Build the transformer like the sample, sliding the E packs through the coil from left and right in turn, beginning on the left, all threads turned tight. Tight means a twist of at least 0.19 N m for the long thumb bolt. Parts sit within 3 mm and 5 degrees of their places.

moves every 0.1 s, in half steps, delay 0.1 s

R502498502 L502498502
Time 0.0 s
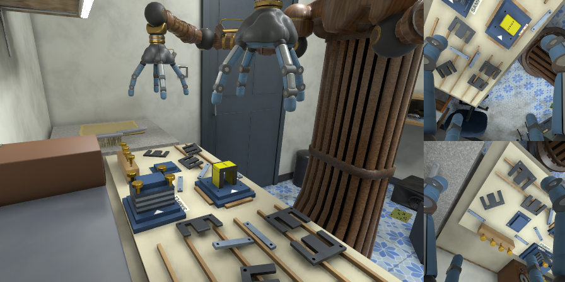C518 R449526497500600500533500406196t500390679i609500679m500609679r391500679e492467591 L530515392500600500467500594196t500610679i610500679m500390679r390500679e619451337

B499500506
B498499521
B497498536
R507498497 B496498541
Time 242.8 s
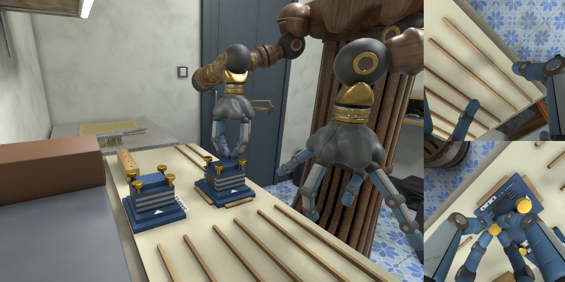C518 R517564428498600491407495465019t500482678i520500679m501520679r481501678e494518532 L565567359500600500587500549088t500554679i646500658m500446679r354500657e663468335

R500498500496598491500
R500498502495598493500
R500498502495600493500e524544492
R500498502495602493500
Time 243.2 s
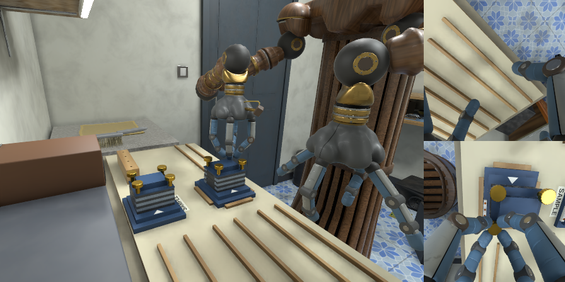C518 R517564428498600491412502547019t500481679i520500679m501520678r481501678e499527531 L565567359500600500587500549088t500554679i646500658m500446679r354500657e663468335

R500498502496604491500e527540487
R500498502496600491500i482504490m497483490r516493491
R500498502497568495500
hold
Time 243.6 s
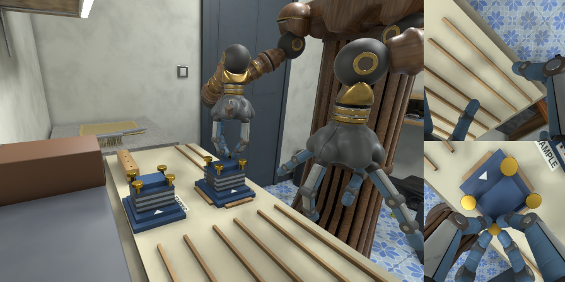C518 R517564428498600491452507587019t500481679i520499679m501519678r481501678e504536529 L565567359500600500587500549088t500554679i646500658m500446679r354500657e663468335

hold
hold
hold
R500496502500498502500t500508496i489503494m498490495r510496495
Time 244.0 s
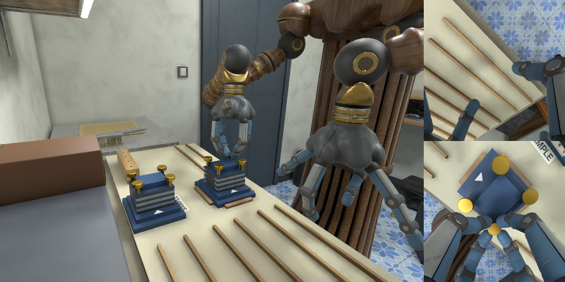C518 R517564428497600491453507588019t500481679i520499679m501519678r481500678e505536529 L565567359500600500587500549088t500554679i646500658m500446679r354500657e663468335

R500496502500494502500t500501499i498500499m500498499r502500499
R500494502500492500500t500499500i501500500m501501500r500501500e487482502
R500492502500488502500t500499500i502500500m501501500r499500500e477466506
R502494502499464504500t500499499m501502499r499500499e469454510
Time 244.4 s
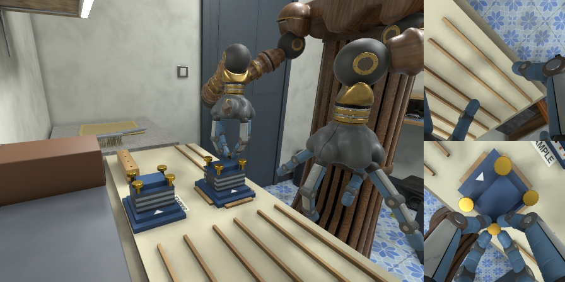C518 R517564428497600491448506585023t500479680i521499679m501521678r478500679e502532529 L565567359500600500587500549088t500554679i646500658m500446679r354500657e663468335

R502494502501438506500t500498500i503500500r499500499
R501496504500422508500t500495500i504500500m500504500r496500499e478462506
R501498504500410508500t500496500r496500500
R501498504502404509500m499502501r497500500e478458510
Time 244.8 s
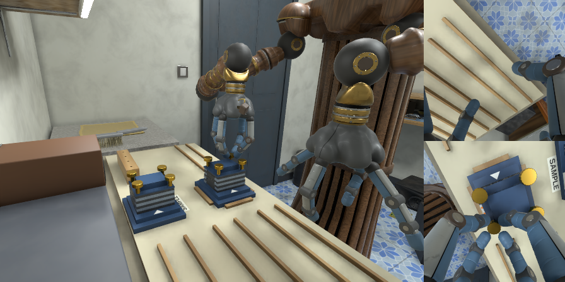C518 R517563427496599490410501544030t500475679i525499679m501525678r475500678e497524532 L565567359500600500587500549088t500554679i646500658m500446679r354500657e663468335

R502496502502402511500m499501501r499500501
R500496502502402511500e480458506
R501498504502404511500
R501496504500422508500
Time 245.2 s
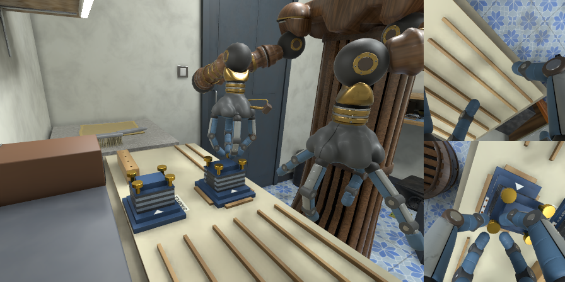C518 R517563428496599489405493471032t500474679i525499679m500526679r474500679e492515534 L565567359500600500587500549088t500554679i646500658m500446679r354500657e663468335

R502496502502460502500i500501500
R500498502500490500500e496490497
hold
hold
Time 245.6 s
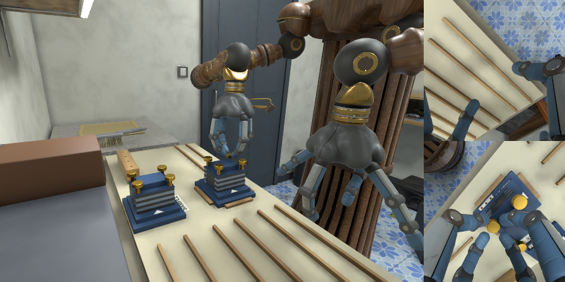C518 R517563427497599488411492454032t500474679i525500679m500526679r474500679e491512534 L565567359500600500587500549088t500554679i646500658m500446679r354500657e663468335

R503502505
R503508505t500503500i497500500m500497500r503500500
R501508504t500509500i492500500m500491500r509500500
R499506504t500506499i496500499m500495499r505500499
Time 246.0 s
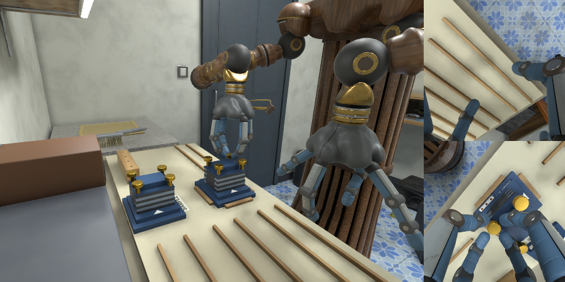C518 R517564428497599488411492455023t500479679i521500679m500521679r479500680e491513535 L565567359500600500587500549088t500554679i646500658m500446679r354500657e663468335

R500502502500504500500t500505497i492500496m500492496r508500496
R502502502500512498500t500509494i485500492m500485492r514500492
R502500502499542496500t500514492i478500488m499479488r521500488
R502500502498574491500e513530494
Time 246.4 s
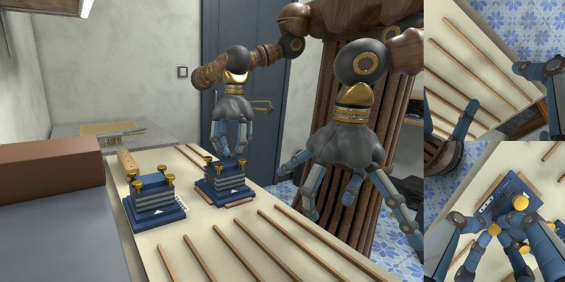C518 R517565428497599488403494476019t500481678i519498678m502519678r481502678e492516534 L565567359500600500587500549088t500554679i646500658m500446679r354500657e663468335

R502500502498588489500i480502489r519498489
R502498502498590489500i480504489m496481489r519496489
R501498504498590491500i481507489m493481489r519493489e518536491
R501498504498584491500
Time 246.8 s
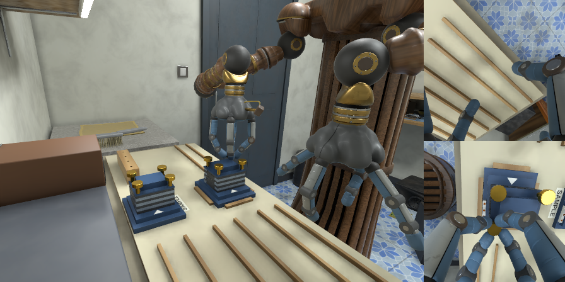C518 R517565428497599489409502542018t500481678i519495678m505519677r481505678e496524533 L565567359500600500587500549088t500554679i646500658m500446679r354500657e663468335

R502498502497552495500i480510488m490481489r518490489
hold
Ri480512488m489481489r519488489
hold
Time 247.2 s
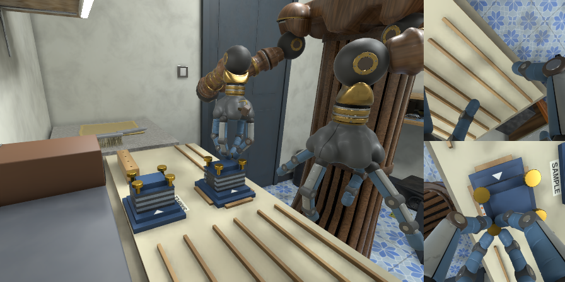C518 R517565428496599488416503555019t500481678i519496678m504519677r481504678e498527532 L565567359500600500587500549088t500554679i646500658m500446679r354500657e663468335

hold
R501498504499522496500i480511488m490482489r519488488e489478502
R501500504499540494500e487478504
R501500504499530496500
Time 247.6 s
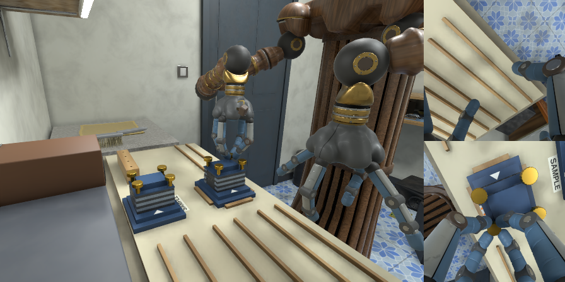C518 R517565428497599489427505568019t500480678i519498678m503518677r481502678e496524533 L565567359500600500587500549088t500554679i646500658m500446679r354500657e663468335

Rt501514492i481510489m489483490r519488489
hold
hold
R504498503500498500500t500507496i490504495m496491496r511496495
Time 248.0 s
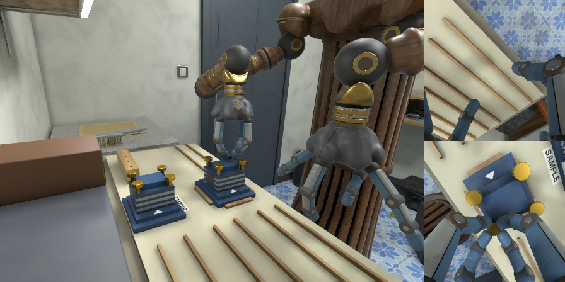C518 R517565428497599489428505569019t500480678i518502677m501518677r480499678e496524533 L565567359500600500587500549088t500554679i646500658m500446679r354500657e663468335

R504496503500496502500t500501500i500498500m501500500r501501500
R503496505500494502500t500499500i501497500m501501500r500502499
R503494505500486502500t500499500i502497500m501501500r499501499
R502494502501454504500t500498499i502498499m500502499r498501499e489476504
